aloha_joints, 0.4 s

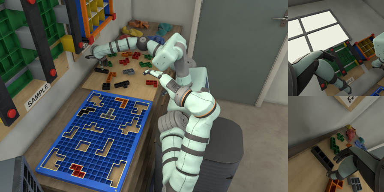R joints 115 49 -106 55 119 -111 149, 694 -334 71, 0 1 -100, 8 -100 -1, 36, tips 13 15 104, 18 64 105, 3 64 105. L joints 157 133 -36 130 156 -93 80, 197 265 474, 66 -49 -58, -63 7 -77, 81, tips 13 10 103, 18 -89 104, 3 -90 105. Torso joints 120. Base. Camera 70 884 954, 20 -73 -65, -96 -27 2
[2.734, 2.316, -0.632, 2.266, 2.722, -1.623, 1.396, 1.00, 0.013, 0.010, 0.103, 0.018, -0.089, 0.104, 0.003, -0.090, 0.105, 2.004, 0.862, -1.848, 0.961, 2.081, -1.940, 2.597, 0.45, 0.013, 0.015, 0.104, 0.018, 0.064, 0.105, 0.003, 0.064, 0.105, 0.120, 0.000, 0.000, 0.000]

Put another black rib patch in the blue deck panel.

[2.734, 2.316, -0.631, 2.266, 2.722, -1.623, 1.396, 1.00, 0.013, 0.010, 0.103, 0.018, -0.089, 0.104, 0.003, -0.090, 0.105, 1.962, 0.848, -1.852, 0.881, 2.074, -1.927, 2.598, 0.45, 0.013, 0.015, 0.104, 0.017, 0.063, 0.105, 0.003, 0.064, 0.105, 0.120, 0.000, 0.000, 0.000]
